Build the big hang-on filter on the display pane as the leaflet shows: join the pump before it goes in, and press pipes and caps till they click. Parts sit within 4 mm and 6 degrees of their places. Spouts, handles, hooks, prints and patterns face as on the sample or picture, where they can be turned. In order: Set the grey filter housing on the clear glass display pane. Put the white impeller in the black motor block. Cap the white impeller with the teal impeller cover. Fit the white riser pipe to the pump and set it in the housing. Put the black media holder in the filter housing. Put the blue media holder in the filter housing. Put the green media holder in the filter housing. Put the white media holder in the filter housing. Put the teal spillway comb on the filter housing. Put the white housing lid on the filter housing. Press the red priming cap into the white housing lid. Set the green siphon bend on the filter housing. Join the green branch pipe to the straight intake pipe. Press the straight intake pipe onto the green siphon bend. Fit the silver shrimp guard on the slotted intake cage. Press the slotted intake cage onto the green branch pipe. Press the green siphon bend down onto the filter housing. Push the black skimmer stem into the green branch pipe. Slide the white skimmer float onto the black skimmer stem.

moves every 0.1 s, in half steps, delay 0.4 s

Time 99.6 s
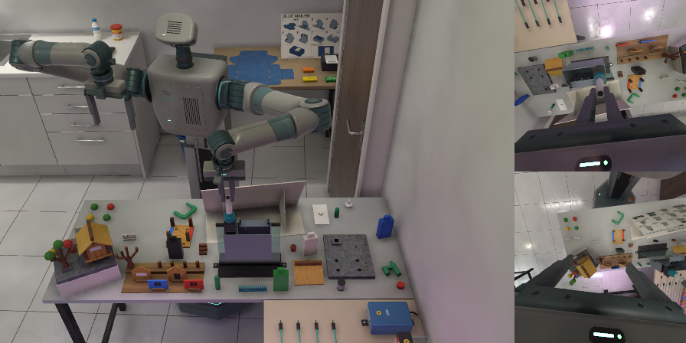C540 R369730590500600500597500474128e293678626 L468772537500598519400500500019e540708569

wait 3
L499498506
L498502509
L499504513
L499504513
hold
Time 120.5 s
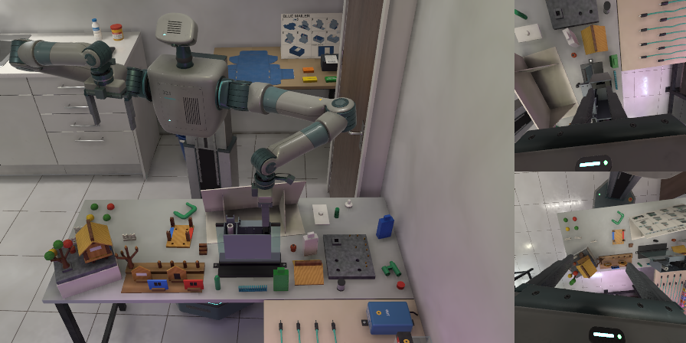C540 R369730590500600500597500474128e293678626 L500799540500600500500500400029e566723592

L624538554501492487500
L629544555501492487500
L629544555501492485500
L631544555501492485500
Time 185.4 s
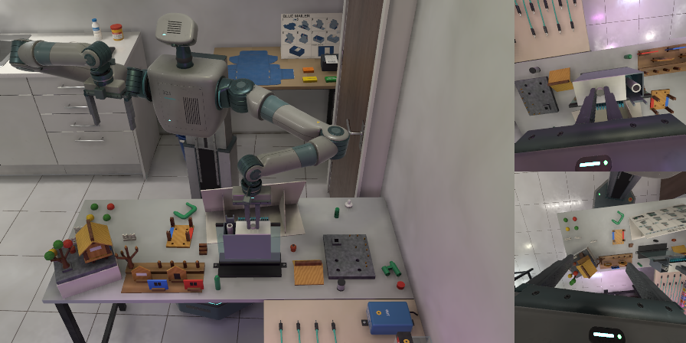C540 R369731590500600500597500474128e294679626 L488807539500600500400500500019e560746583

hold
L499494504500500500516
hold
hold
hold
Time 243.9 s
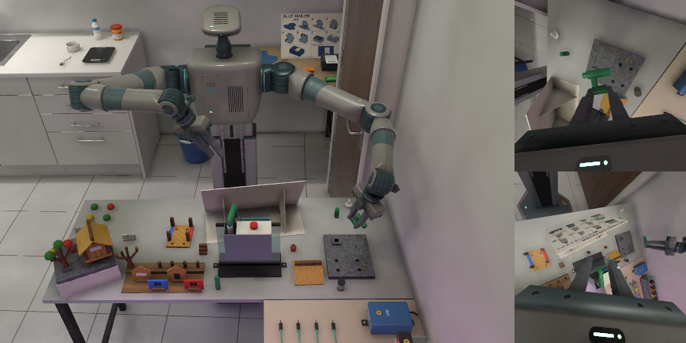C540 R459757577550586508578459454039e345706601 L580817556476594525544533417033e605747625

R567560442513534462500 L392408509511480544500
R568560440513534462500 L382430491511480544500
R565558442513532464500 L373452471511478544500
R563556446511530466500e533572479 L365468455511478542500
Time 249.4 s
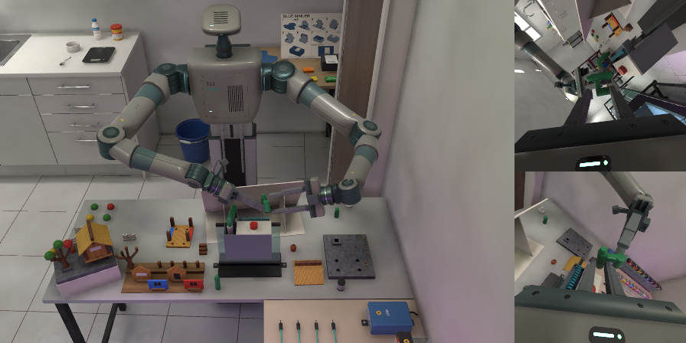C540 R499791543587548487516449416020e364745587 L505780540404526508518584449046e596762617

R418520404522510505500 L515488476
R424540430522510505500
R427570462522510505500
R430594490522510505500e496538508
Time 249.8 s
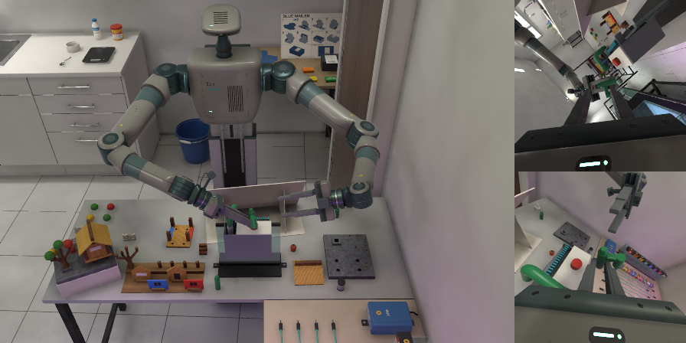C540 R487791525585551489513459410020e364752588 L512777532404526508518584449046e592759612

R432618512524510507500
R431626524524510507500
R433632532524510507500
R435632536522510505500
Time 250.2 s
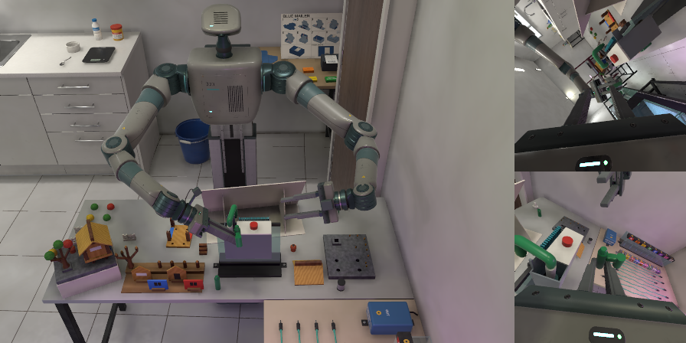C540 R475799514583555492509471405020e367755587 L514776530404526508518584449046e589758609

R437634536522510505500
R439632535522508505500
R447620531520506504500
R457604525516506504500
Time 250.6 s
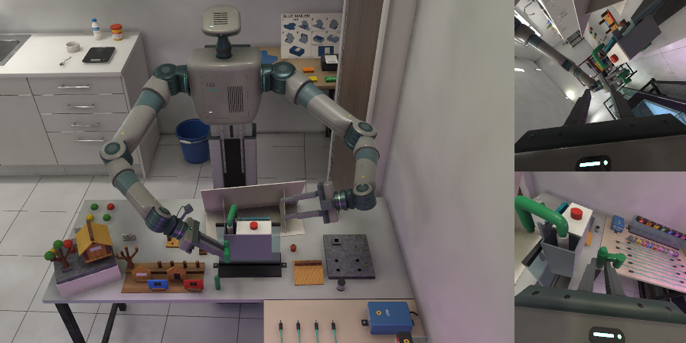C540 R464822518581559495504486401020e362766591 L514776529404526508518584449046e589758609

R474580517
R484556512
R492536506502502502500
R496518504
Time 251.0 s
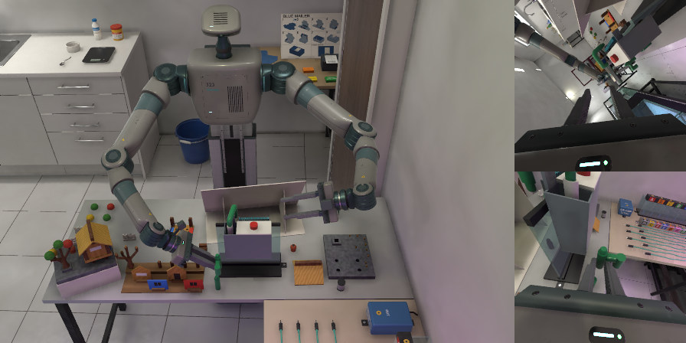C540 R455842522580561498500498400020e361776595 L514776529404526508518584449046e589758609

hold
hold
hold
hold
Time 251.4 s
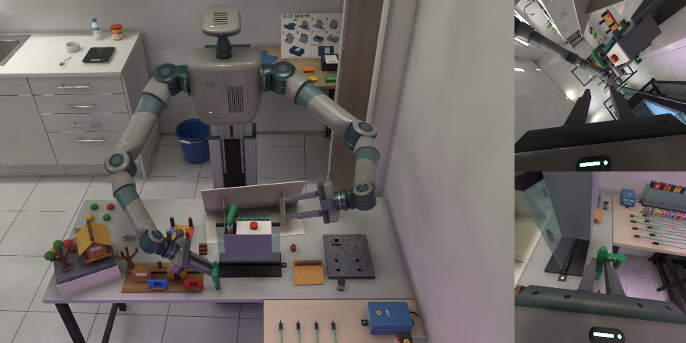C540 R453850523579561499499500400020e362780596 L514776530404526508518584449046e589758609

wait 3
L494498504498502498460
L488500508494506494460
L476502509490512488460
L466506513484518480500
L458508515481522474500
L452512519479526469475
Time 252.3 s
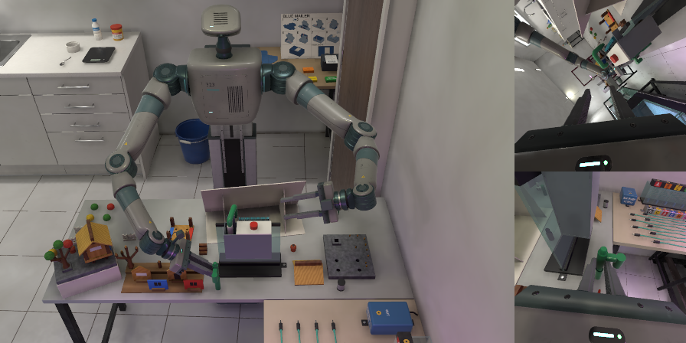C540 R453851524579562499498500400020e362780596 L514776530404526508518584448046e589758609

L450512519477526469500
L450514519475528467500
L450512519475528467500
L452512517475528467500
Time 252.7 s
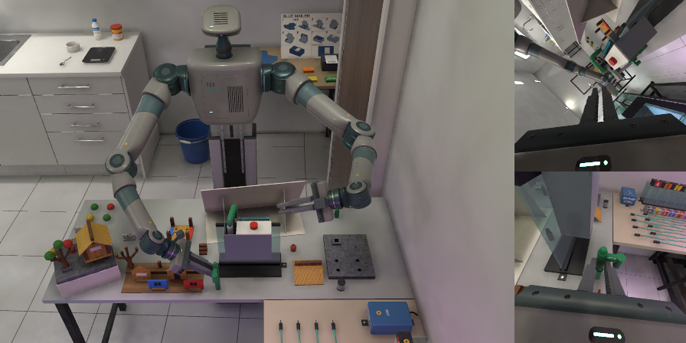C540 R453851524579562499498500400020e362780596 L510777531407535514521578441002e586755606

L450512517475528467500
L452512515475528467500
R500498502 L452512515475530467500
L454512515475528467500
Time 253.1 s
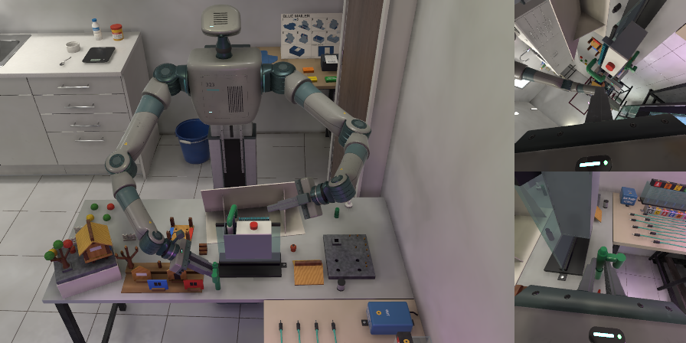C540 R453851524579562499498500400020e362780596 L501780534420555522523564427000e580748600

L452510515475528467500
L454510513475528467500
L454510513475528467500
L454510513475530467500
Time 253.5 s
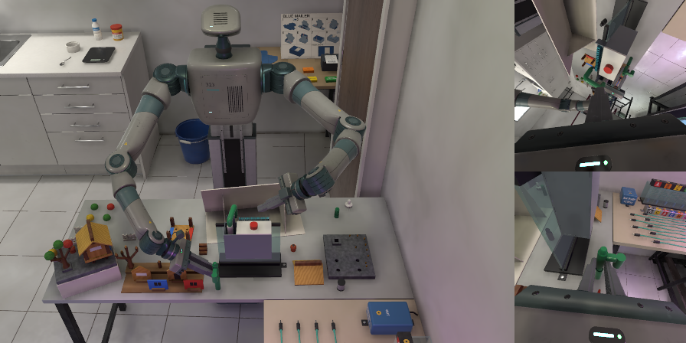C540 R453851524579562499498500400020e362780596 L494782535433570525522551417000e575744596

L454510513475528467500
L454508511475528467500
L454508509475528467500
L454506509475528467500
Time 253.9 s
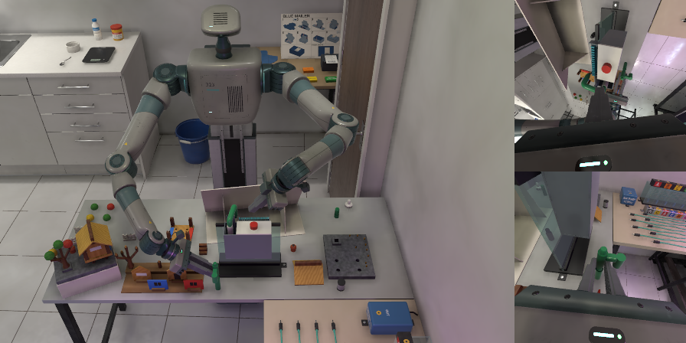C540 R453851523579562499498500400020e363780596 L486784537450584524515535408000e567737592

L454506509475528467500
L454506509475528469500
L458504509477528471500e430462484
L464504507481524474500e432466486
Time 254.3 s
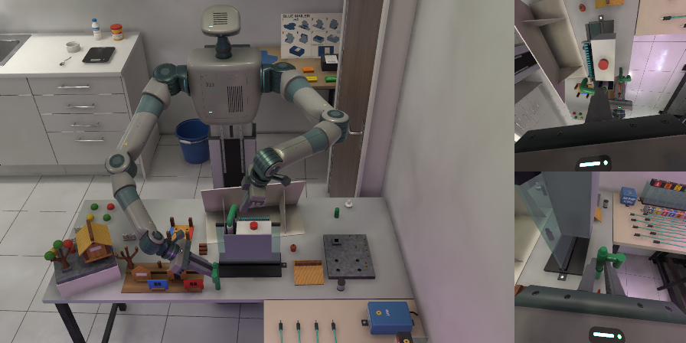C540 R453851523579562499498500400020e363780596 L479786539470594518505520402000e558731588

L472502505484518480500e444478489
L480500506488512486500e458490491
L490500504492508492500e476496495
hold
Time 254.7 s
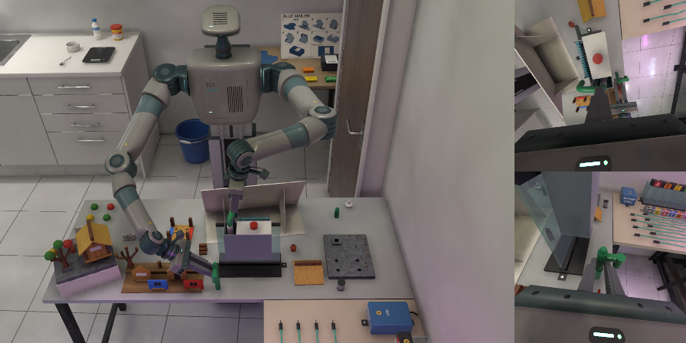C540 R453851523579562499498500400020e363780596 L472787540489599508492507401000e548725585

hold
hold
hold
hold
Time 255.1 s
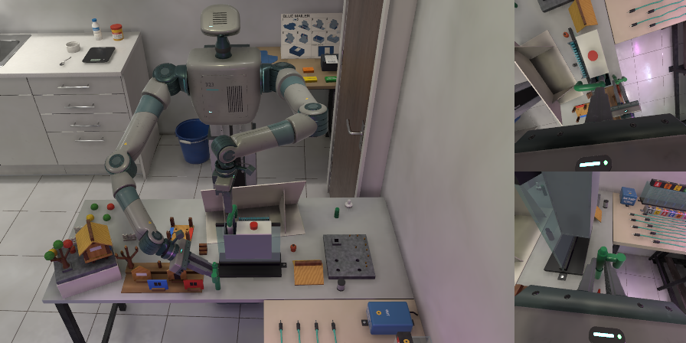C540 R453851523579562499498500400020e363780596 L467788540499600501484501401000e541722584

hold
hold
hold
L504500504
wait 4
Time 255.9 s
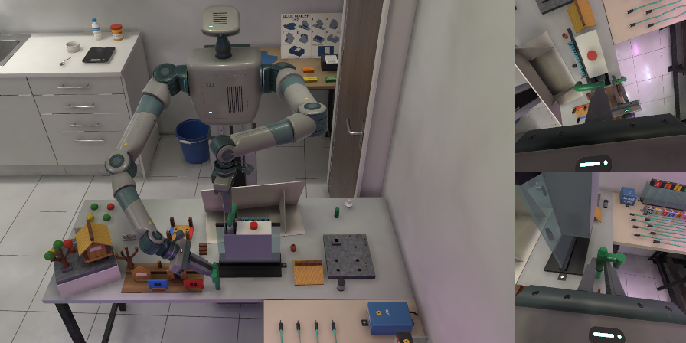C540 R453851523579562499498500400020e363780596 L467788540500600500483500402000e541721584

L502498502500504500540
L502498502500510500540
L502500502500520500536
L502500502500530500500
L500502502500540500500
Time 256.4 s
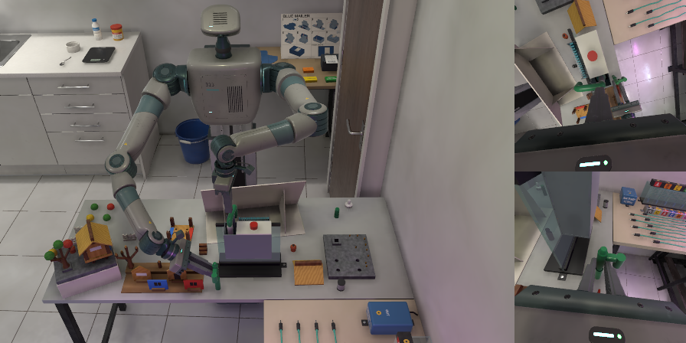C540 R453851523579562499498500400020e363780596 L468788540500600500482500402006e541721584

L500502502500546502500
L500502502500550502500
L502502502500550502500
L502502502502550502500
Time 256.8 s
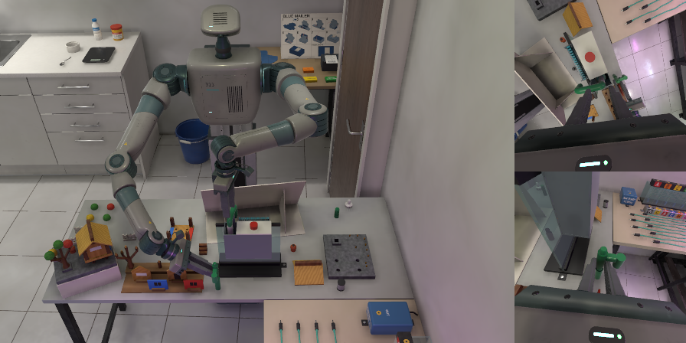C540 R453851523579562499498500400020e363780596 L468788540500600500471500404042e541722584

L502504502502550502500
L502504502502550502500
L502504502500552500500
L502502500500550500500
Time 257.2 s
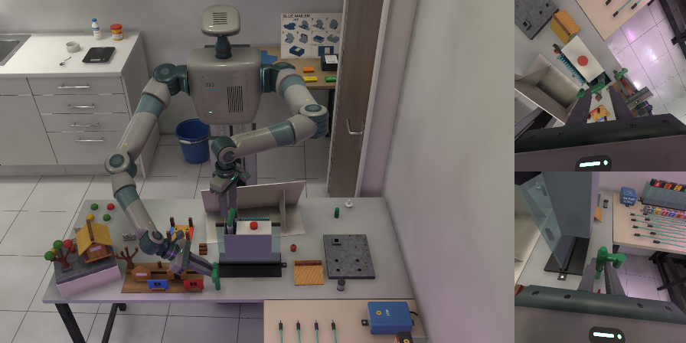C540 R453851523579562499498500400020e363780596 L468789540499600501447500415042e541723584

L502502500500550502500
L502502502500550502500
L502502502500550502500
L502502502500550502500
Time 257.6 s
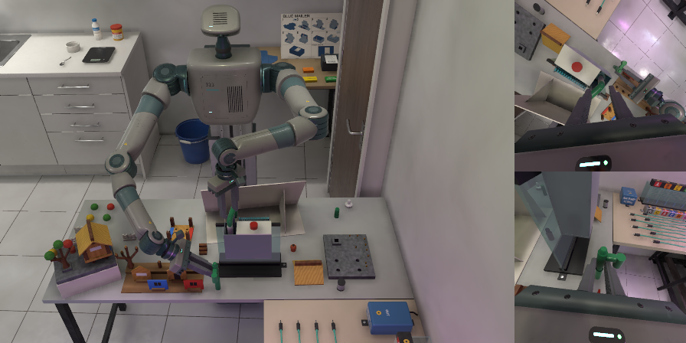C540 R453851523579562499498500400020e363780596 L468790540499600502425500434042e541725584

L502502502500550502500
L502502502500552500500
L502502502500552500500
L502502502500552500500
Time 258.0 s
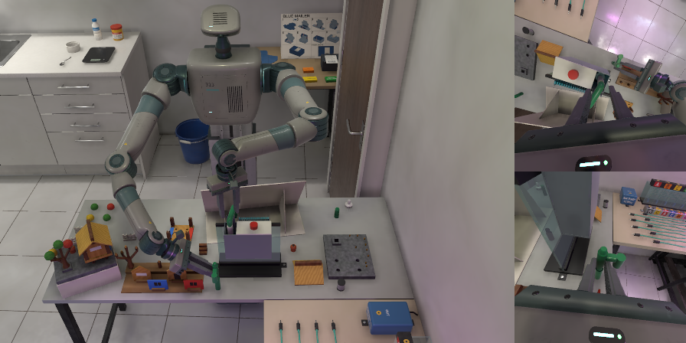C540 R453851523579562499498500400020e363780596 L468790539499600502410500457042e541726583

L502502502502550502500
L502502500502546502500
L502502500500542502500
L502502502500534500500
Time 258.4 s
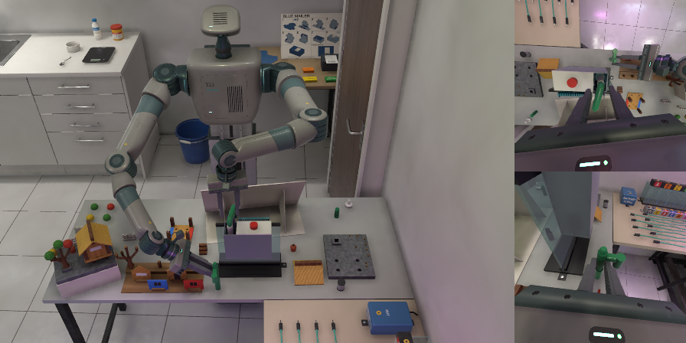C540 R453851523579562499498500400020e363780596 L468791539499600503401499485042e541727583

L502500502500524500500
L502498502500514500500
L502498502
hold
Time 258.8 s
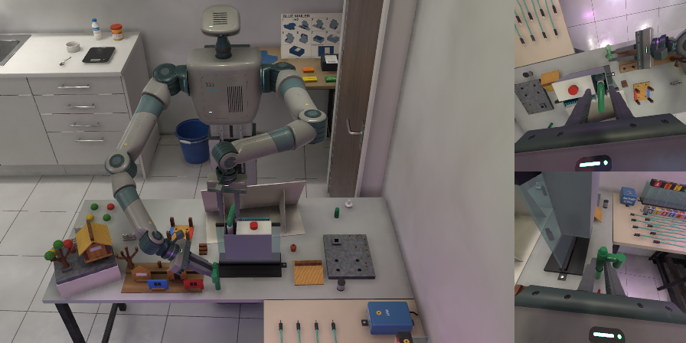C540 R453851523579562499498500400020e363780596 L468792539499600504401499510042e541728583

hold
hold
hold
hold
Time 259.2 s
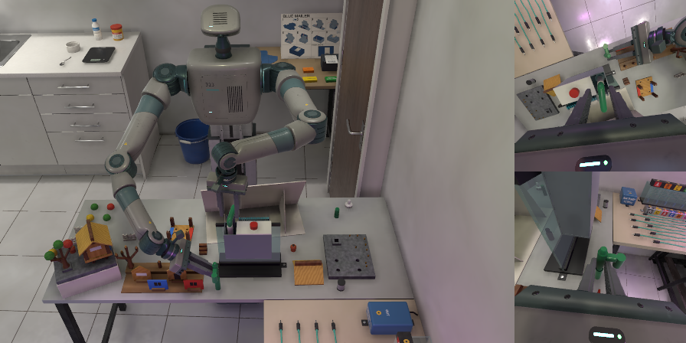C540 R453851523579562499498500400020e363780596 L468792539499600504402499519042e540728583

L500508502
L500520502500500498500
L498536504500500496500
L498546504
L498542504
L500530504
L502514502
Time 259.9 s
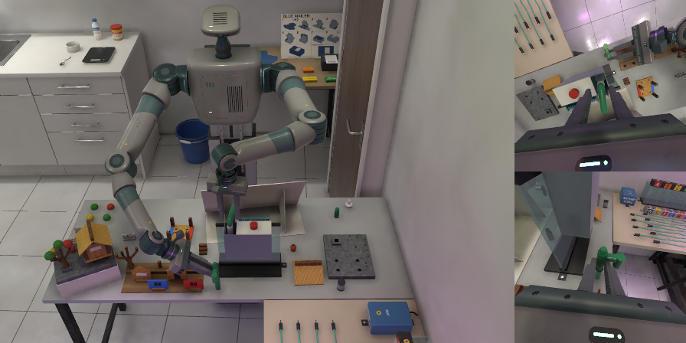C540 R453851523579562499498500400020e363780596 L468794539500600504402499519042e540729583

L502506504
hold
hold
hold
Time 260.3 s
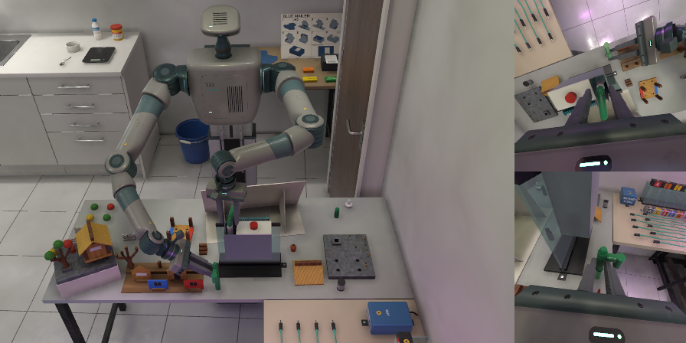C540 R453851523579562499498500400020e363780596 L468800539501600504402500519042e539732582

L502498502500500500460
L502498502500500500460
L502498502500500500469
hold
hold
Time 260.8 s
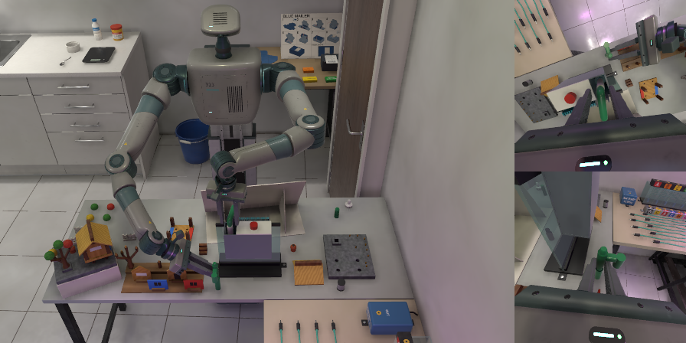C540 R453851523579562499498500400020e363780596 L468801539501600504402500519042e539733582

hold
L500498502500498500500
L500498504498492500500
L502498504498486500500
L502498506496478502500
L502498506496474502500
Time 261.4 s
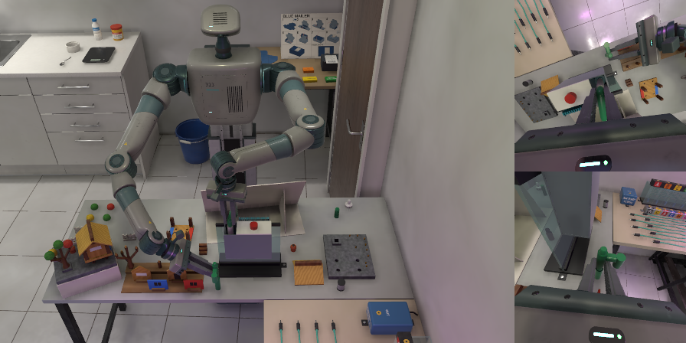C540 R453851523579562499498500400020e363780596 L468801539501600504402500519018e539733582

L502498506496476502500
L502498506496482502500
hold
hold
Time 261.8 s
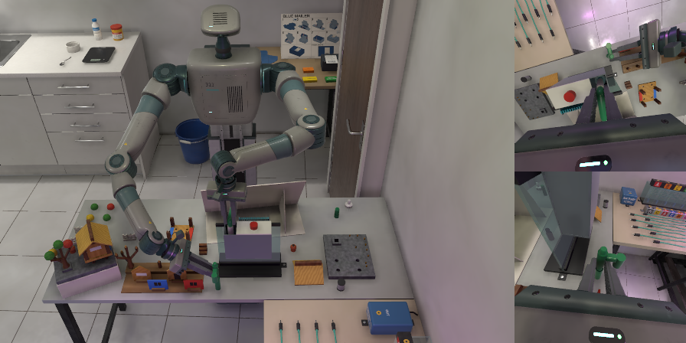C540 R453851523579562499498500400020e363780596 L468801539501600503401501511018e540733583

L500498504500498500500
L500498502
hold
hold
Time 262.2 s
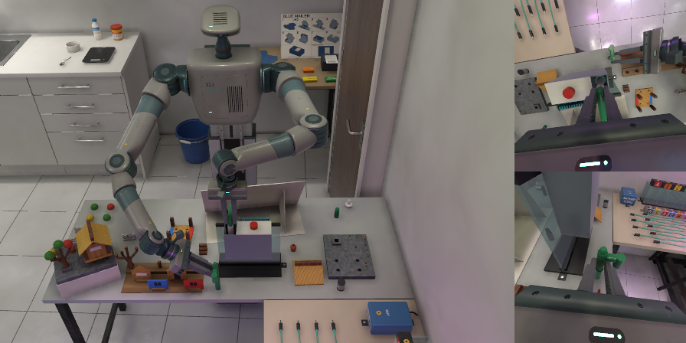C540 R453851523579562499498500400020e363780596 L468801540500600501400500501018e542733583

hold
L500502504
L500508504
L500512504
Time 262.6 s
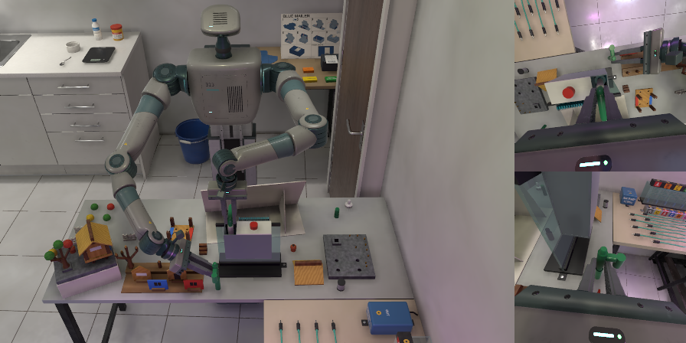C540 R453851523579562499498500400020e363780596 L468801540500600501400500501018e541733583

L500518504
L502522504
L502524504
L502526504
L502524504
L500520504
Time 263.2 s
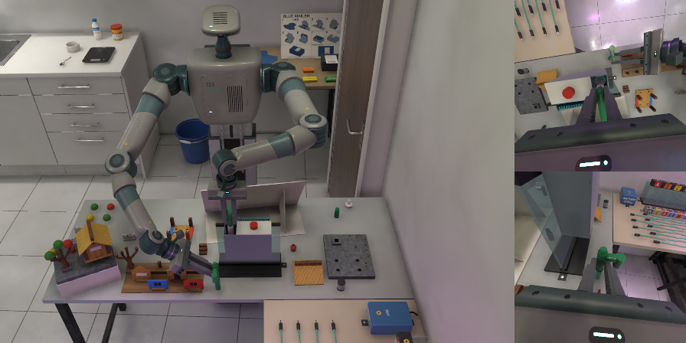C540 R453850524579562499498500400020e363780596 L468801540500600501400500501018e541733583

hold
L500512504
L502508504
L502504504
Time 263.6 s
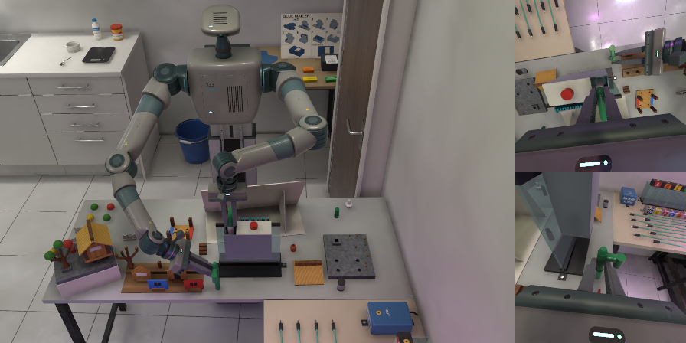C540 R453851524579562499498500400020e363780596 L468803540500600501400500501018e541734583

L502500504
hold
hold
L500510504
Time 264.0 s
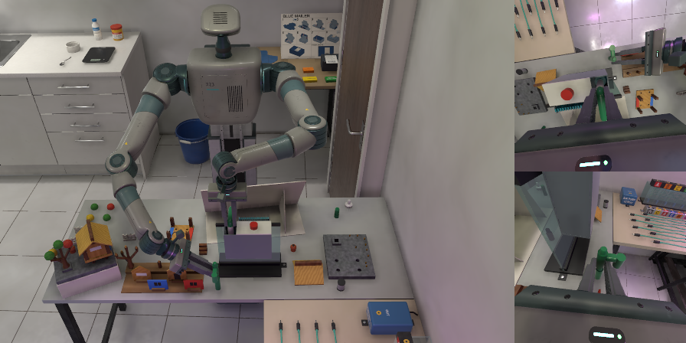C540 R453851524579562499498500400020e363780596 L468803540500600501400500501018e541734583

L500518504
L500526504
L500534502
L502536502
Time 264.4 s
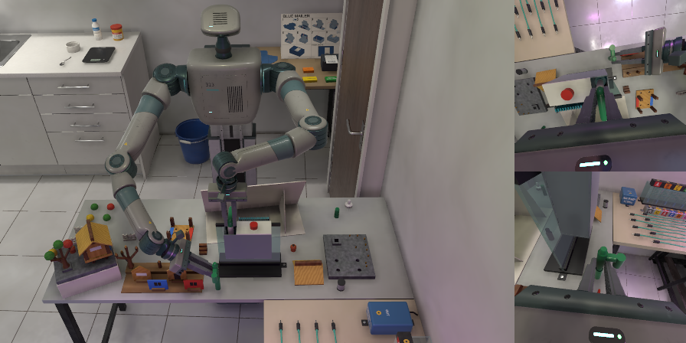C540 R453851523579562499498500400020e363780596 L468803540500600501400500501018e542734583

L502534502
L502524502
L502514502
L502506502
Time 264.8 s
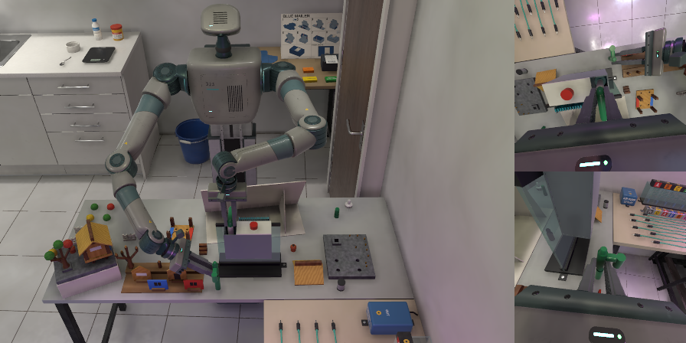C540 R453850524579562499498500400020e363780596 L468803540500600501400500501018e541734583

L502500504
hold
hold
hold
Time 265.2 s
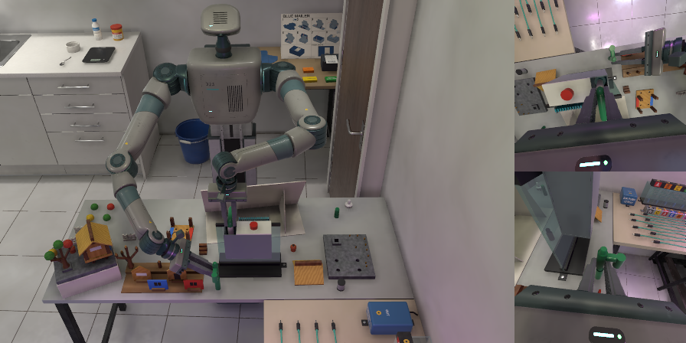C540 R453851524579562499498500400020e363780596 L468803540500600501400500501018e541734583

R500498502
R500502500
R500506500
R500510502
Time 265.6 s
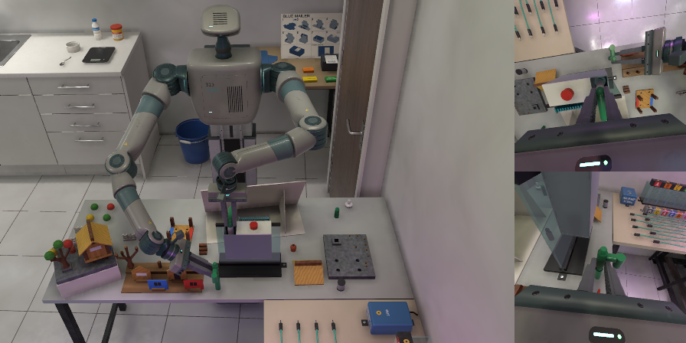C540 R453851523579562499498500400020e363780596 L468803540500600501400500501018e541734583

R500514502
R502516502
R502516502
R502518504
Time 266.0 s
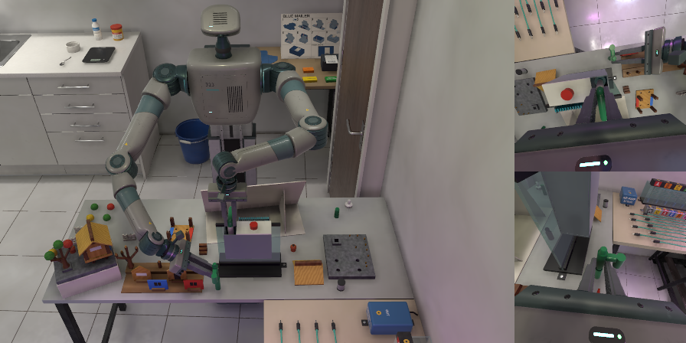C540 R453851523579562499499500400020e363780596 L468803540500600501400500501018e542734583

R500520504
hold
hold
hold
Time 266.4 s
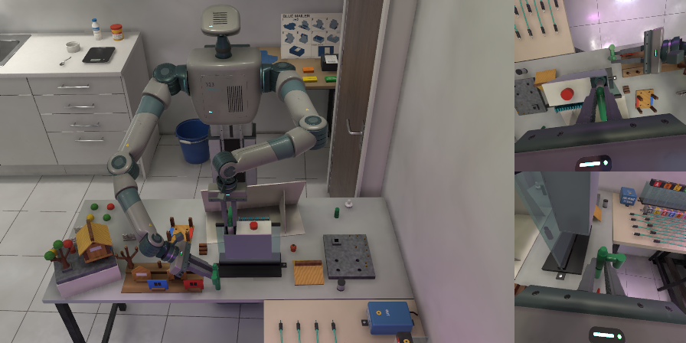C540 R453853523580560499498500400020e365782596 L468803540500600501400500501018e542734583

R500516504
R500512504
R500504504
R500496504
R500492504
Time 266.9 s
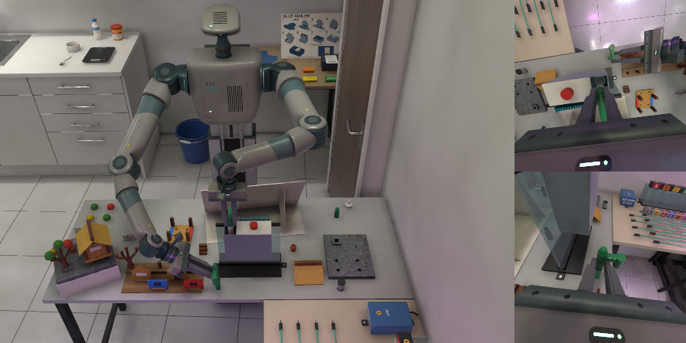C540 R453853523580559499498500400020e365782596 L468803540500600501400500501018e541734583

R500488504
hold
hold
hold
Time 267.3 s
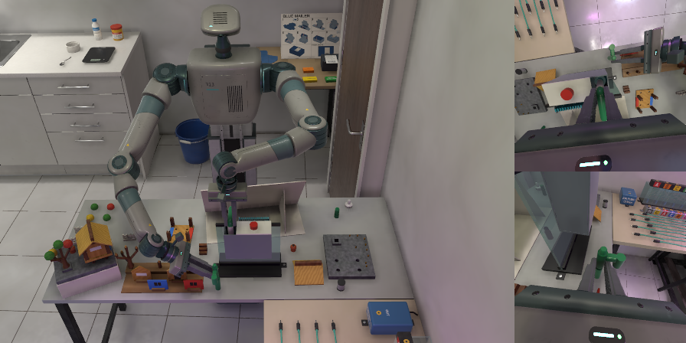C540 R453853523579561499498500400020e365782596 L468803540500600501400500501018e541734583

hold
hold
hold
hold
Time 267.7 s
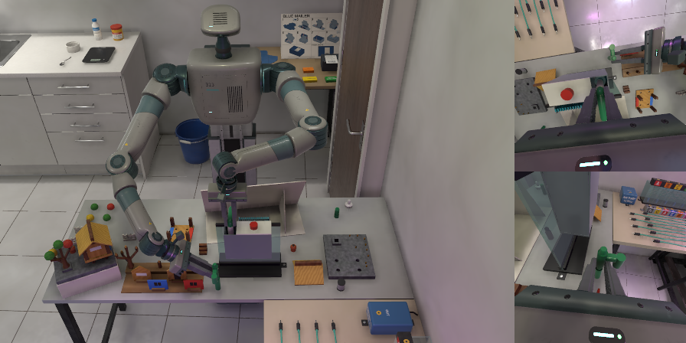C540 R453851523579562499498500400020e363780596 L468803540500600501400500501018e541734583

hold
hold
R504496502
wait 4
R502500504
R504502504
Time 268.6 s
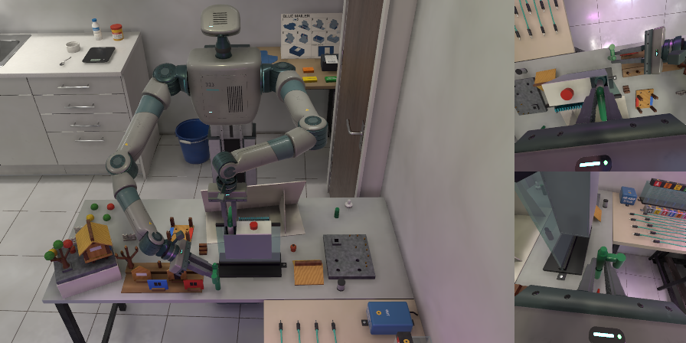C540 R453851523579562499498500400020e363780596 L468803540500600501400500501018e541734583

R504506504
R502510502
R502514502
R502516502
R502514502
R502512502
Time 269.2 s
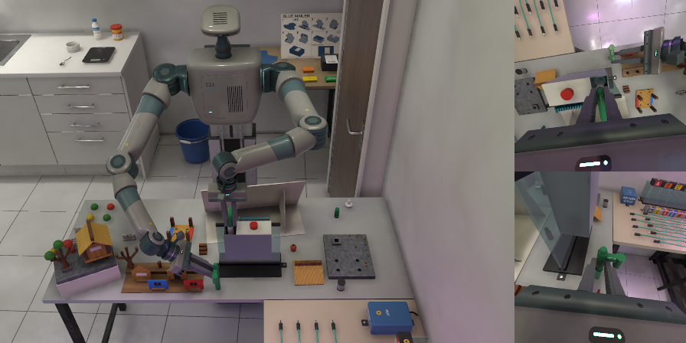C540 R453852523579562499498500400020e364781596 L468803540500600501400500501018e541734583

R500508504
hold
hold
hold
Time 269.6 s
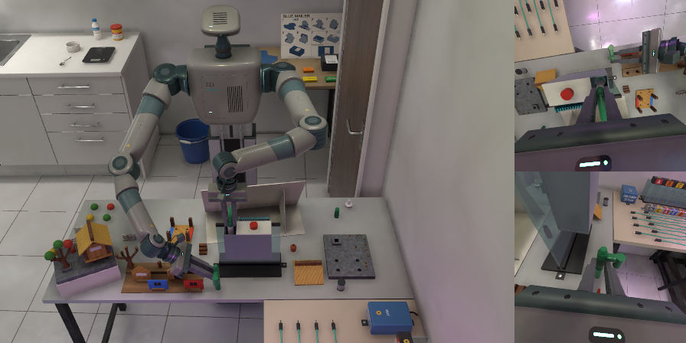C540 R453854523579562499498500400020e365782596 L468803540500600501400500501018e541734583

R500512504
R500522504
R500532504
R500542504
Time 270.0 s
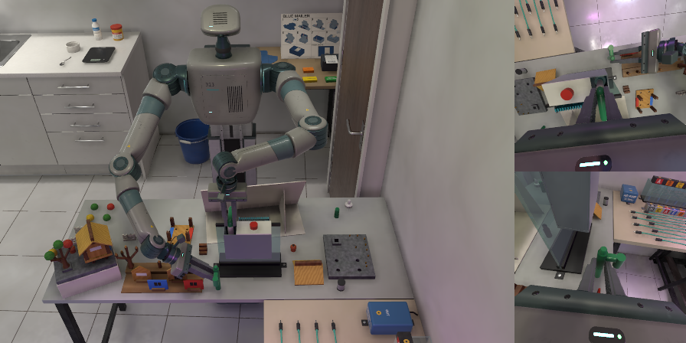C540 R453855523579561498498499400020e366783596 L468803540500600501400500501018e541734583

R500544504
R498542504
R498530504
R498516504
